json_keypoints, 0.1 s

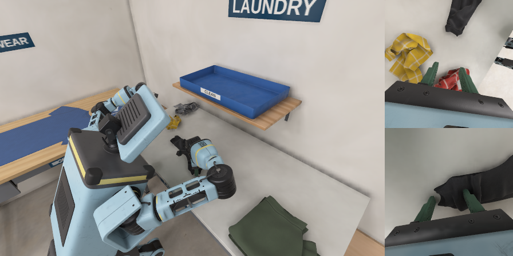R 489 -70 19, 5 8 -100, 50 86 10, 67. L 504 397 162, 11 -33 -94, -94 -33 0, 50. Base. Camera 55 -672 860, 47 65 -59, 79 -62 -6
{"right": {"points": [482.9, -80.5, 138.7, 467.4, -108.0, 15.0, 510.6, -33.0, 23.5]}, "left": {"points": [490.5, 435.5, 274.8, 471.2, 385.0, 162.2, 536.9, 408.0, 162.1]}, "base": [0.0, 0.0, 0.000]}

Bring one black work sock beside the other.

{"right": {"points": [482.9, -80.5, 135.6, 467.3, -108.0, 11.9, 510.6, -32.9, 20.4]}, "left": {"points": [490.4, 435.6, 274.8, 471.2, 385.1, 162.1, 536.8, 408.1, 162.1]}, "base": [0.0, 0.1, 0.000]}
